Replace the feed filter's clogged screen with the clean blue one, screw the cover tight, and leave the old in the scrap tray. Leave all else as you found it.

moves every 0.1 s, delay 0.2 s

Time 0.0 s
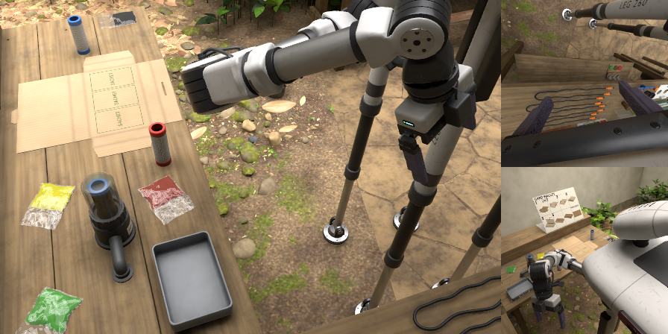C549 R575635373540592496570473566110e486632410

hold
R496500499500506500500
R489500498500515501500
R479500496499529503500
R470499495499541504500
R463499495498549504500
R459499495498553504500
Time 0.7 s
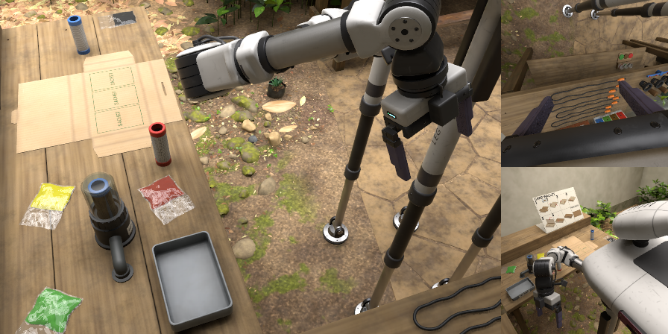C549 R569635372535592485586475544110e483629416

R457499496499554504500
R456499497499555504500
R457499498499555502500
R458499498498554498500e501472529
R459499499497554492500e500484528
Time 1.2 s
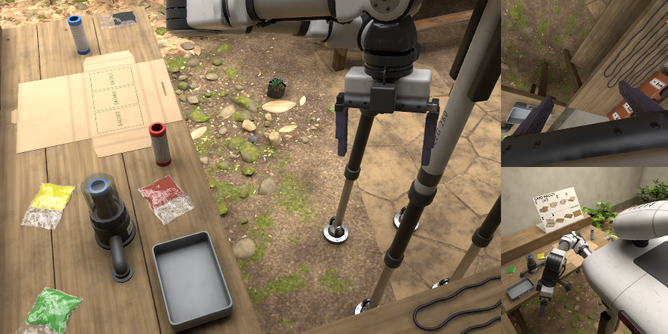C549 R546634370499593463584481449110e477609440

R459499499496553487500
R460499500496553485500
R460499500495553484500
R461499500495553485500
R461499500495552485500
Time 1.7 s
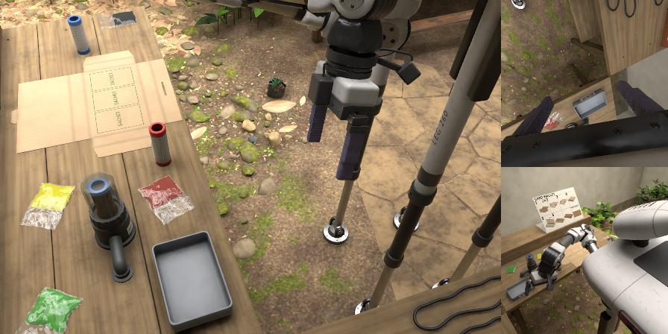C549 R528634370485593466513468406110e477604452

R462499500495552485500e503495517
R461500500495553486500e503495514
R461500500495553487500
R462499500495553487500
R463499500495554487500
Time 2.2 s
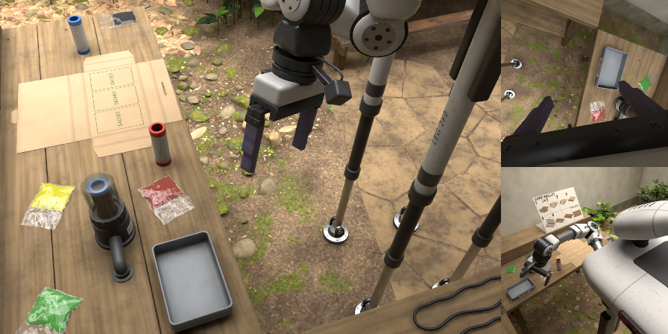C549 R508633370481594473427468440110e479601463

R462500500495554487500
R462500501495553487500
R463499501495553488500
R463499500496554490500
R461499500497554492500e500498493
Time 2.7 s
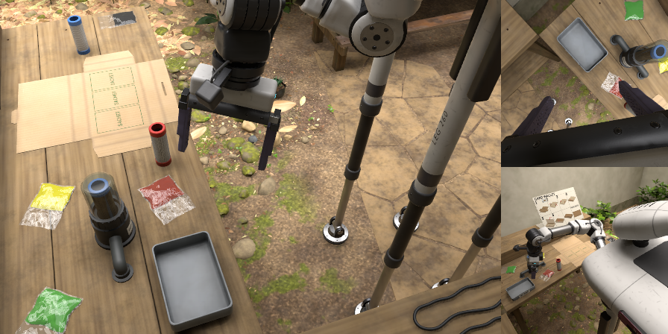C549 R489633370483597482405489528110e481596467

R461500500497554494500e496506489
R461501501497555494500e497503488
R462500501498555495500e501494488
R463499501498555495500
R463499500498555495500
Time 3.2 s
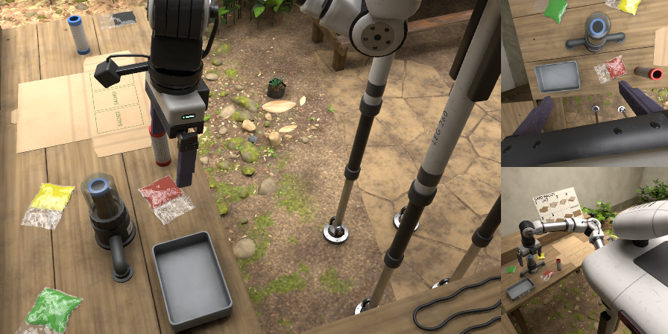C549 R469633371484598492468502595110e481595464

R462499500497555495500
R463500500497554495500
R464501500498554495500
R468506499498553495500
R474514499498550495500
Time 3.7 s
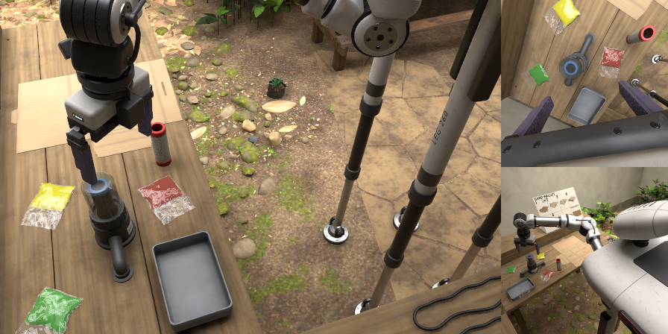C549 R451633371491600500559505580110e482591456

R483519499498541496500
R491518500498530498500
R498512500499518499500
R500505500
hold
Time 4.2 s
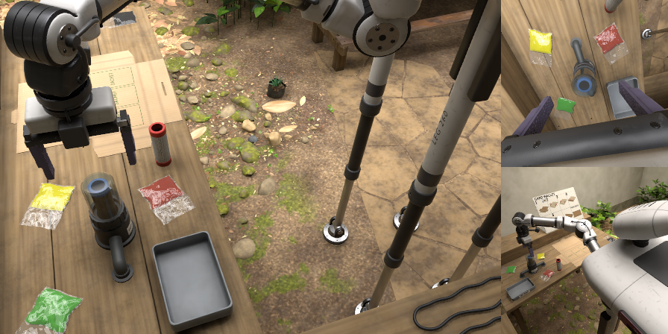C549 R441639371499600500598501521110e481594450

R500500500500500500500
hold
hold
R500508499500500500476
R500518498
R499527498499500500500
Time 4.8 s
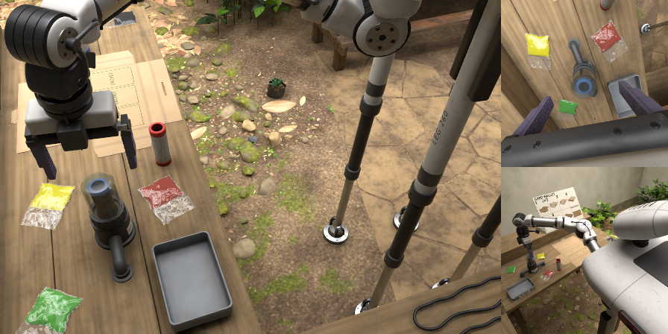C549 R441640371500600500598500518110e481594450

R500531499
R500532499
R500530499
R500526500
R500520500e496514503
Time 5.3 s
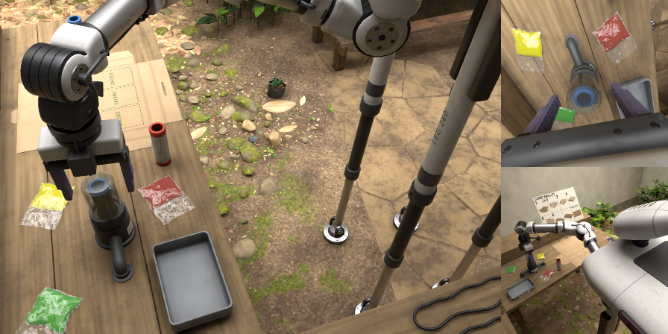C549 R441654370500600499598500518086e479600452

R500511500e498508502
Re499504501
hold
R501500500500500500460
R500500500500500500460
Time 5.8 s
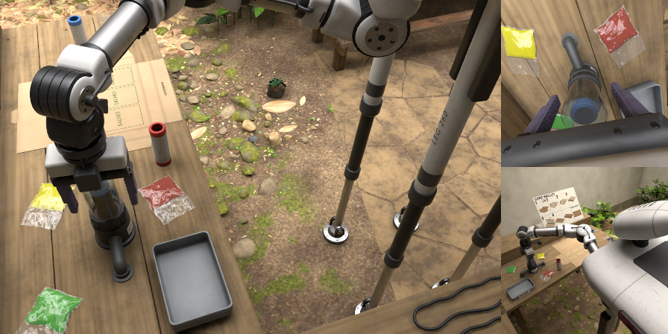C549 R441661370500600499598500518086e477604453

R500500500500500500460
R500500500500500500460
R500500500500500500473
hold
hold
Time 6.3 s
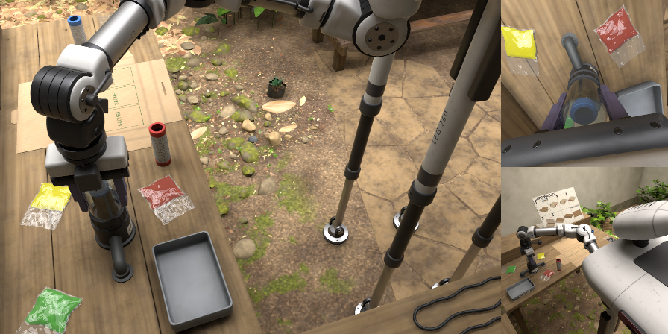C549 R441661370500600499598500517051e477605453

hold
R501500500500477499500
R501500500500453500500
R501500500500440500500
R501500500500440500500
R501500500500440500500
R500500500500440500500
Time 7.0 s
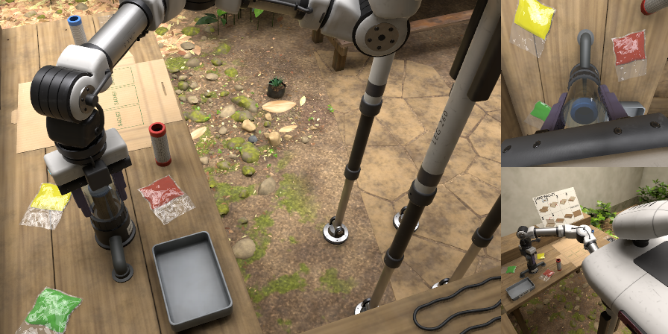C549 R441661370500600499578501563051e477606453

R500500500500440500500
R500500499500440500500
R500500499500441500500
R500500499500441500500
R500500499500440500500
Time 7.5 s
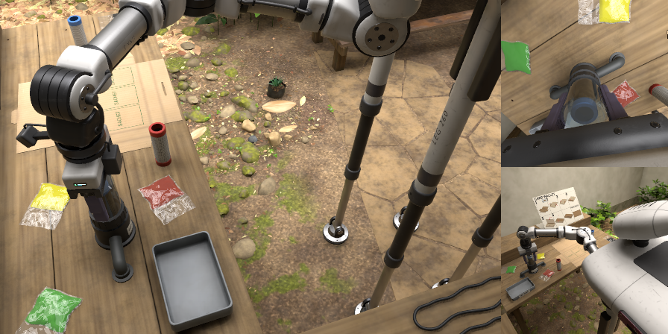C549 R441661370500600499484501599051e476610453

R500500499500440500500
R501500499500440500500
R501500499500440500500
R501500498500440500500
R501500498500440500500
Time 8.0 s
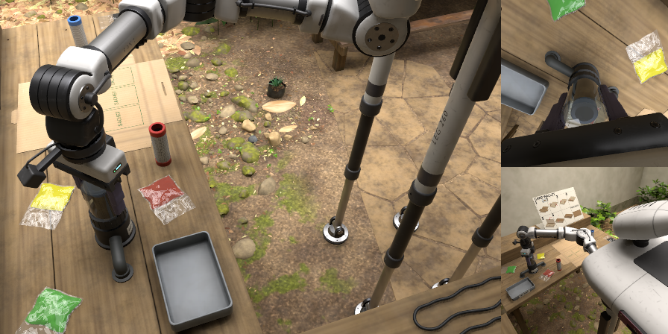C549 R441661370500600499407500537051e475612453

R501500498499440500500
R501500498499440500500
R501500498499440500500
R502500498499440500500
R502500498499441500500
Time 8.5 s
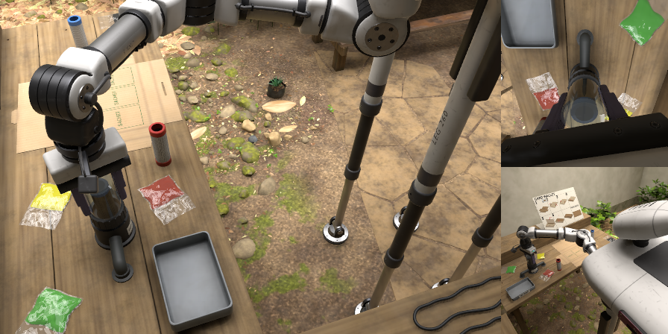C549 R441661370500600500421500438051e475614453

R502500498499441500500e499507500
R502500498499440500500
R502500499499440500500
R502500499499440499500
R502500499500444499500
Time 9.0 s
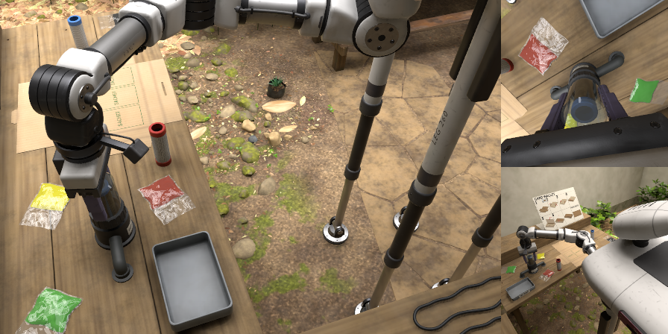C549 R440660370500600500513500401051e475617452

R502500499500463499500
R502500499500484499500
hold
hold
R502500499500501499514
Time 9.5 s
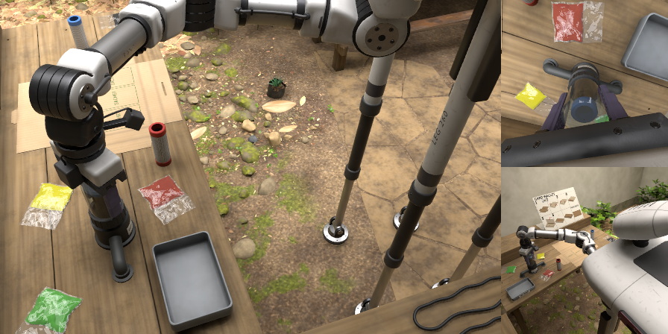C549 R440660370500600500577500436051e475617452

R502500499500501499512
hold
hold
R500500501500504500500
R500500501500521500500
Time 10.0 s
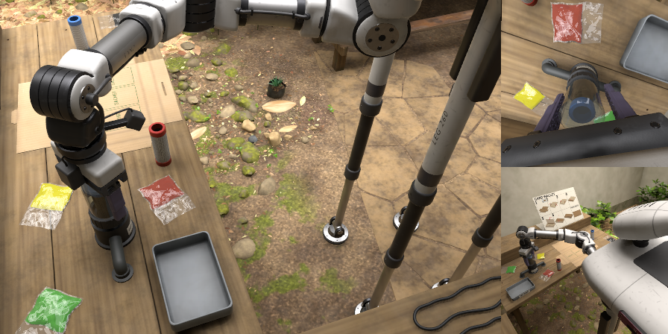C549 R441660370500600499577500436065e475617452

R499500500500541500500
R499500500500552500500
R500500500500555500500
R500500500500555500500
R500500500500555500500e500501501
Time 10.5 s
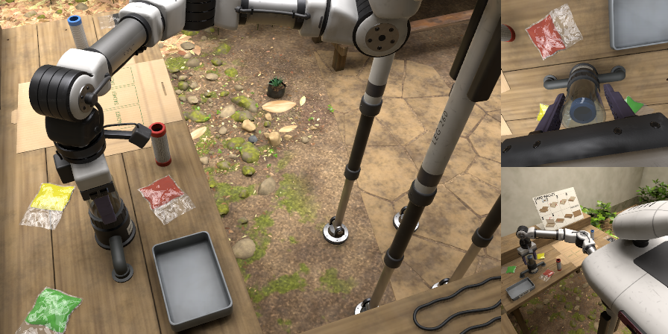C549 R441660370500600499531499405063e475617452

R500500500500555500500
R500500500500555500500
R500500500500554500500
R500500500500554500500
R500500500500555500500
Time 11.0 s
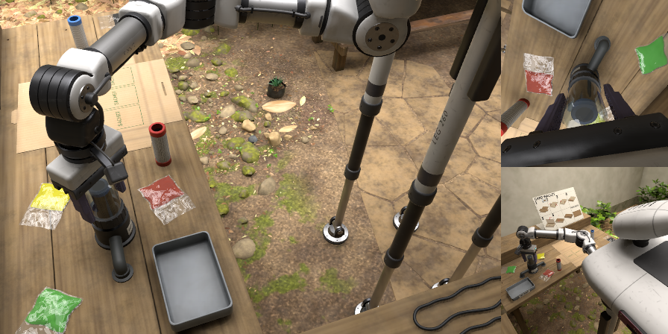C549 R441660370500600499433500426063e475615452

R500500500500555500500
R500500500500555500500
R500500500500554500500
R500500500500554500500
R500500500500555500500
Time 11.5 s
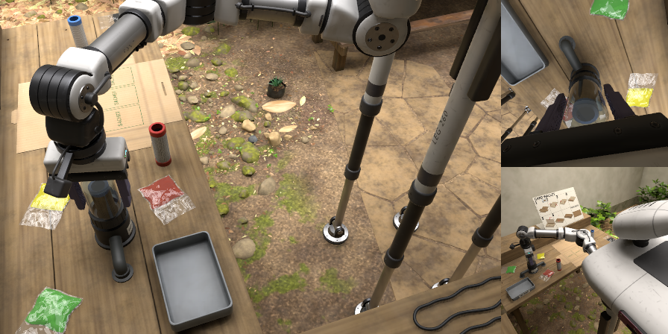C549 R441660370500600499400500503063e475614453

R500500500500555500500
R500500500500555500500
R500500500500555500500
R500500500500555500500
R500500500500554500500
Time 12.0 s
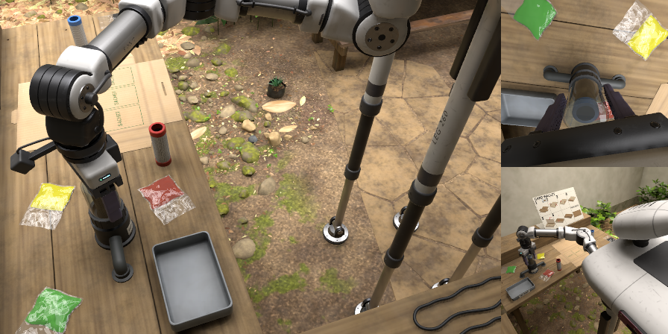C549 R441660370500600499445501583063e476611453

R500500500500554500500
R500500500500554500500
R500500500500551499500
R500499500500534500500
hold
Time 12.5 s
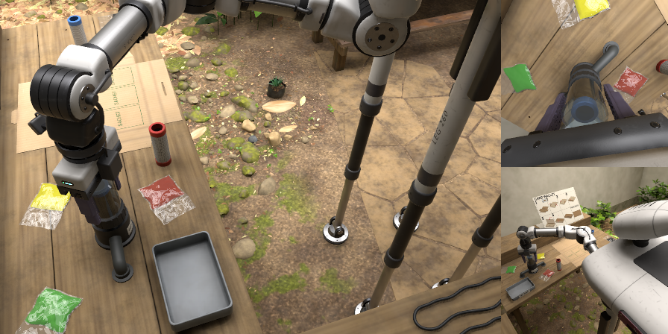C549 R441661370500600499535501593063e476608453

hold
R500501500500500499476
hold
R500500500
hold
